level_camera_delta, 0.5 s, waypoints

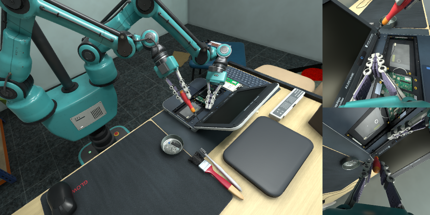R 40 472 516, 46 72 -52, 85 -53 1, 20. L 152 569 544, -34 57 -75, -91 0 42, 0. Camera 620, -8 71 70, 99 11 0

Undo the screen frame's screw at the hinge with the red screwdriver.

R507508499498497502480 L500503500501500500501
